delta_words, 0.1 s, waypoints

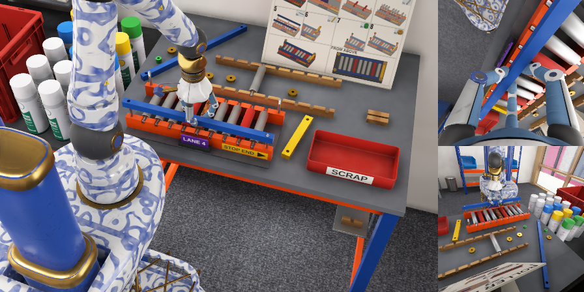R -69 974 958, 0 100 0, 30 0 95, 27, tips 0 -12 147, 21 16 146, -21 16 147. Base. Camera 1077, -1 75 66, 100 1 0

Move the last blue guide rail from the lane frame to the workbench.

R up 27 near 1 tipaway 0 close 15t500523486i495483496m504483495 B500500500
